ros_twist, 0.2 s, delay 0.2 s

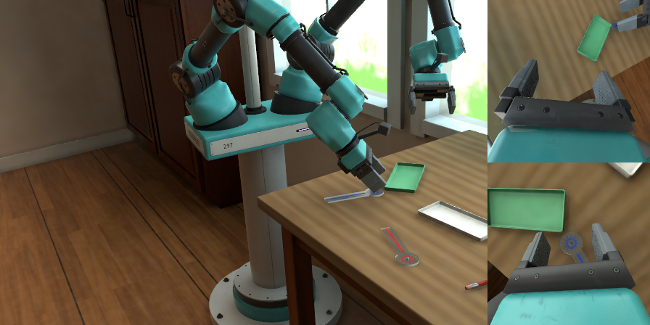R 686 58 42, 33 53 -78, 85 -53 0, 72. L 528 336 131, 72 -38 -58, -43 -90 5, 94. Camera 1759 -604 610, -89 27 -37, 33 94 -10

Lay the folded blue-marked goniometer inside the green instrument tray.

right_twist: {linear: {x: -0.003, y: 0.004, z: -0.026}, angular: {x: 0.00, y: 0.00, z: 0.04}}
right_gripper: {position: 0.056}
left_twist: {linear: {x: 0.000, y: 0.000, z: 0.000}, angular: {x: 0.00, y: 0.00, z: 0.00}}
left_gripper: {position: 0.094}
